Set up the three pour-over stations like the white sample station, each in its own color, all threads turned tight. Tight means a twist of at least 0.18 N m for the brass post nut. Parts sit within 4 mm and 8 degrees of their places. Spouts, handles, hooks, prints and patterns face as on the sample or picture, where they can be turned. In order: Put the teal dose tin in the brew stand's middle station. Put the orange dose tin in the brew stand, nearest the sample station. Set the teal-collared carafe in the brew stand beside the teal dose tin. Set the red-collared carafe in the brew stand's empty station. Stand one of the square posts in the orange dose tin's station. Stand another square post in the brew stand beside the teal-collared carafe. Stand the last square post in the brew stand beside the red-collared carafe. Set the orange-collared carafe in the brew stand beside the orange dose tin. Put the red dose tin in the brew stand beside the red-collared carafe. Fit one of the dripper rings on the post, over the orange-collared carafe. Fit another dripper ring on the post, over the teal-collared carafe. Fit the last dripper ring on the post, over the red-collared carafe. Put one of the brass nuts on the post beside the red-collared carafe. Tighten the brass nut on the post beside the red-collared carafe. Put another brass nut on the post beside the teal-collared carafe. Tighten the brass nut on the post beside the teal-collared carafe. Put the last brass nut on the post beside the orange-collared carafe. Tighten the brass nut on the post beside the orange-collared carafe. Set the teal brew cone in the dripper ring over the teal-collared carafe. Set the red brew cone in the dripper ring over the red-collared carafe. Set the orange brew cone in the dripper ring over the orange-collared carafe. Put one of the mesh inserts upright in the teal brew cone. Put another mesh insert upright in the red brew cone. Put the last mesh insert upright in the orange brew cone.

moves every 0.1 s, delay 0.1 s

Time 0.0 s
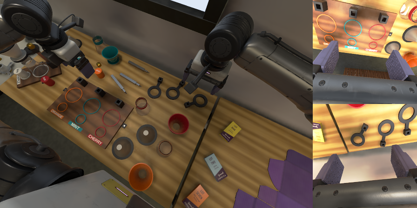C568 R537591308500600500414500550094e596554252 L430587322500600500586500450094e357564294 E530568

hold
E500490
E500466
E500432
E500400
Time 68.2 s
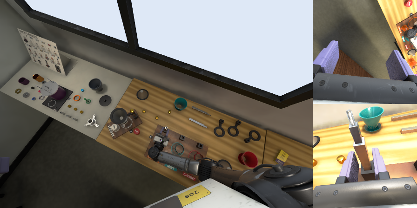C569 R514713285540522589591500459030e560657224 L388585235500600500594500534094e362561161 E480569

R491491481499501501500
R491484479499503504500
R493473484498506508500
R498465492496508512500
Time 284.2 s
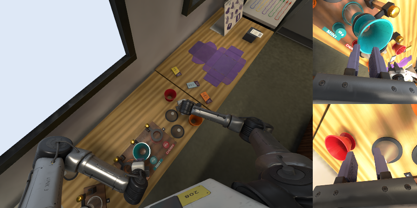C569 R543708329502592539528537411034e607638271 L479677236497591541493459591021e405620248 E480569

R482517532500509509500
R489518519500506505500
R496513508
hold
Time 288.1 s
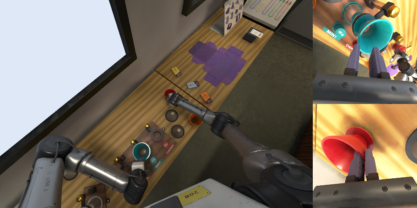C569 R528723346496591540510541409007e584644277 L478677236497591541493459591021e405620248 E480569

R490471463500490500500
R488474455500488500500
R487474454500488500500
R487474456500488500500
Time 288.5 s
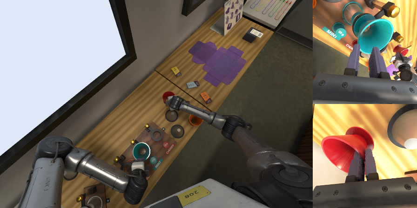C569 R524710331490591539523540411007e596643271 L478677236497591541493459591021e405620248 E480569

R487474455500488500500
R487475454500487500500
R487475454500487500500
R488474455500488500500
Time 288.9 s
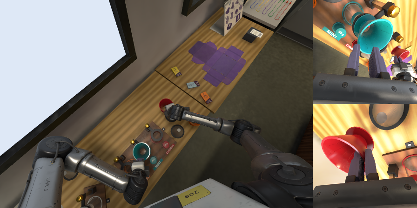C569 R519701314484591537537540416007e602643268 L479677236497591541493459591021e405620248 E480569

R487474455500488501500
R487474455500488501500e505499498
R487474455500487500500e501501499
R488474456500487500500
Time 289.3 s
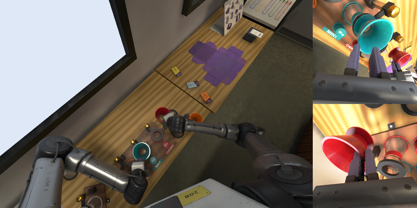C569 R513688291476591533553541426007e605642266 L479677236497591541493459591021e405620248 E480569

R487475455499488500500
R489480459500489500500
R490489465500490500500
R493505477500492500500
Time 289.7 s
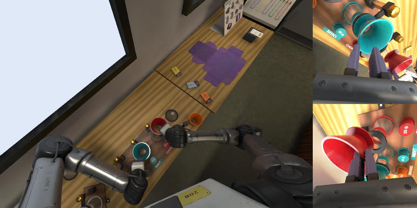C569 R508678273471591529565541436007e603645263 L478677236497591541493459591021e405620248 E480569

R496518489500494500500
R499520497500496500500
R501515499500498501500
R501508500500499501500
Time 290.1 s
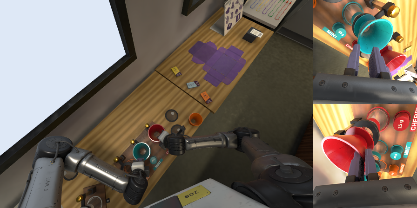C569 R507684269469592526570540441007e603645261 L479677236497591541493459591021e405620248 E480569

hold
hold
hold
hold
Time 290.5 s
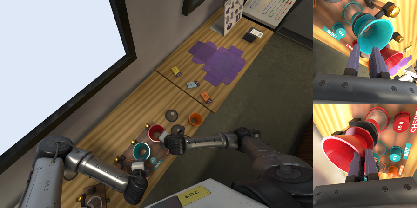C569 R507686269469591526570541442007e603645261 L479677236497591541493459591021e405620248 E480569

hold
R500502500
R500504500
R500505500
R500506500
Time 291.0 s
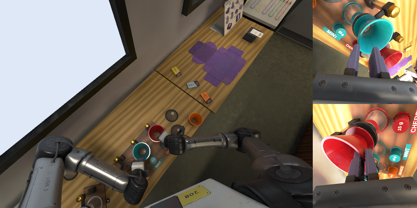C569 R507687269469591526570541442007e603645261 L479677236497591541493459591021e405620248 E480569

R500507500
R500508500
R500507500
R500505500
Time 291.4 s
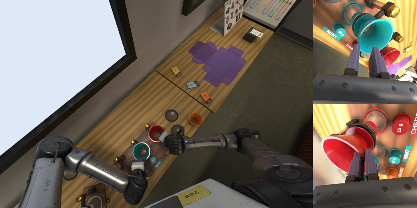C569 R507690269469591526570541442007e603645260 L479677236497591541493459591021e405620248 E480569

hold
hold
R500501501500500500514
hold
hold
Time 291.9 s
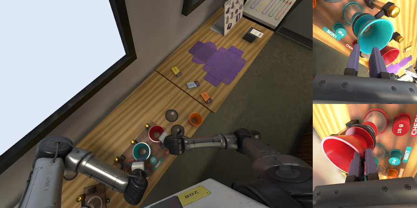C569 R507691269468591526570541442008e603645260 L479677236497591541493459591021e405620248 E480569

hold
hold
hold
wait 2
R502493498 L495499503
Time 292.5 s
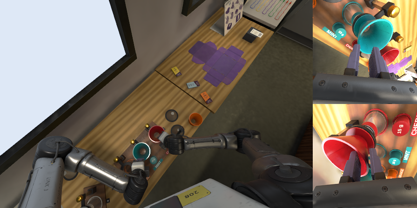C569 R507691269468591526570541442021e603646260 L479677236497591541493459591021e405620248 E480569

R506487496 L489499507
R514486499500501500500 L480499513
R524491503500502500513 L471499518
R535501510500503500500 L462498524
